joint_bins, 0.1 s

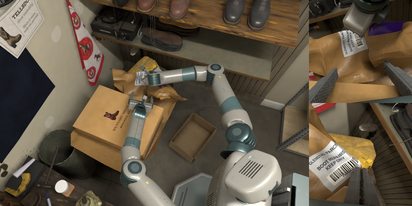R joints 55 66 -61 98 -149 88 -123, 653 -647 793, 36 -62 -70, -54 -75 38, 5. L joints 87 -22 -114 55 82 -16 -171, 636 -456 798, 28 -77 -57, -96 -21 -19, 110. Torso joints 578. Camera 290 192 2000, 18 -46 -87, -94 -34 -2

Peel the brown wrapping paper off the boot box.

132 125 128 129 125 137 128 13 128 128 128 128 128 128 128 217 128
